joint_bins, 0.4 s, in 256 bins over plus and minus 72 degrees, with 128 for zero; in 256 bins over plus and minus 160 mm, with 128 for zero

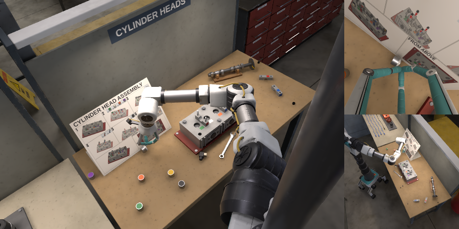R joints 37 68 -41 94 -118 78 -51, 538 -440 903, 24 -9 -97, -34 -94 0, 0, tips 0 -7 199, 5 2 200, -5 2 200. Torso joints 439. Base. Camera 40 179 1952, 32 -58 -75, -92 -37 -10

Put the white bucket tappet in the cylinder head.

128 128 128 128 128 128 128 15 128 121 129 132 131 129 124 130 129 128 128 128 128
